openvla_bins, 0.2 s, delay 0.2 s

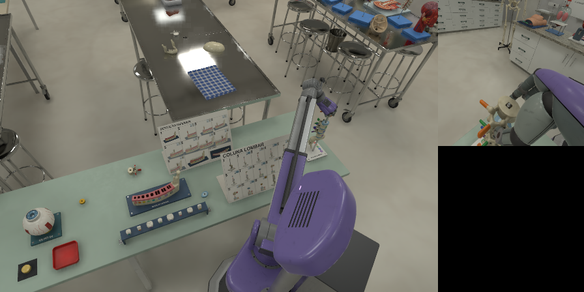R 603 -187 1542, 26 33 91, 74 53 -41, 26, tips 16 13 122, 16 76 123, 7 33 70, -8 29 64, -17 31 57. Base. Camera 1390, 3 -65 -76

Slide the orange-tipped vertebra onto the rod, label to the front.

128 136 137 128 128 128 32 128 128 128 128 128 128 128 128 128 128 128 128 128 128 128 128 128 128
